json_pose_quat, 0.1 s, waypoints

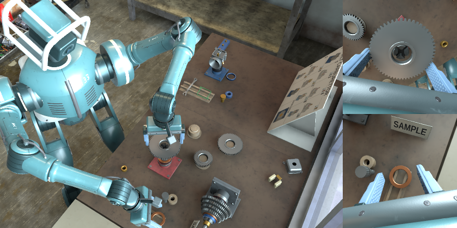R 619 86 53, 25 44 -86, 87 -49 0, 65. L 425 218 150, -1 0 -100, -43 -90 0, 108. Base. Camera 1018 -89 1172, -53 30 -79, 49 87 0
{"right": {"position": [0.619, 0.086, 0.053], "rotation": [0.132, -0.833, -0.487, -0.227], "gripper": 0.065}, "left": {"position": [0.425, 0.218, 0.150], "rotation": [0.001, -0.975, 0.223, 0.005], "gripper": 0.108}, "base": [0.000, 0.000, 0.000]}

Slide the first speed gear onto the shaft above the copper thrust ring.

{"right": {"position": [0.618, 0.086, 0.052], "rotation": [0.131, -0.833, -0.487, -0.229]}, "left": {"position": [0.426, 0.217, 0.151], "rotation": [0.000, -0.975, 0.222, 0.001], "gripper": 0.098}}
